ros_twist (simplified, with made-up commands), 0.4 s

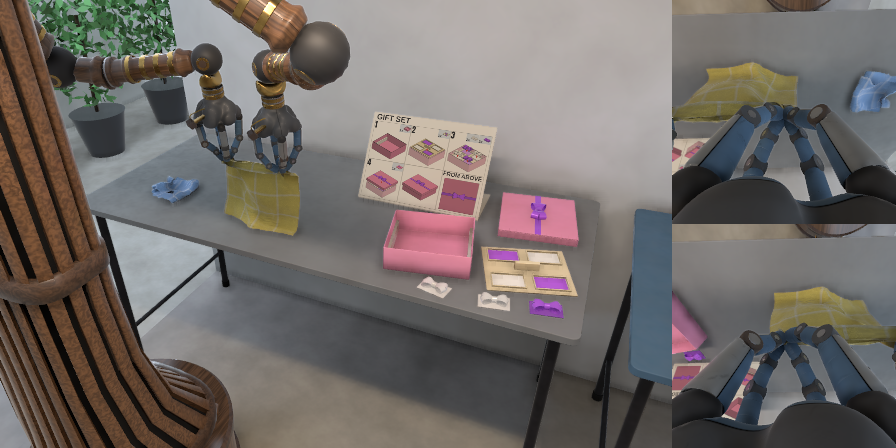R 481 -301 220, 7 0 -100, 71 70 5, 1, tips 0 -8 179, 16 0 178, 1 13 179, -13 1 179. L 484 -104 219, 7 1 -100, -70 72 -4, 0, tips 0 10 178, 11 -1 179, 1 -10 179, -10 1 179. Base. Camera -677 -1068 858, 76 39 -52, 45 -89 -3

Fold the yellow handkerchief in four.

right_twist: {linear: {x: 0.178, y: -0.003, z: -0.126}, angular: {x: 0.00, y: 0.09, z: 0.00}}
right_gripper: {position: 0.000}
right_thumb: {thumb_x: 0.000, thumb_y: 0.000, thumb_z: 0.000}
right_index: {index_x: 0.000, index_y: 0.000, index_z: 0.000}
right_middle: {middle_x: 0.000, middle_y: 0.000, middle_z: 0.000}
right_ring: {ring_x: 0.000, ring_y: 0.000, ring_z: 0.000}
left_twist: {linear: {x: 0.176, y: -0.002, z: -0.126}, angular: {x: -0.01, y: 0.10, z: 0.01}}
left_gripper: {position: 0.000}
left_thumb: {thumb_x: 0.000, thumb_y: 0.000, thumb_z: 0.000}
left_index: {index_x: 0.000, index_y: 0.000, index_z: 0.000}
left_middle: {middle_x: 0.000, middle_y: 0.000, middle_z: 0.000}
left_ring: {ring_x: 0.000, ring_y: 0.000, ring_z: 0.000}
cmd_vel: {linear: {x: 0.000, y: 0.000}, angular: {z: 0.000}}
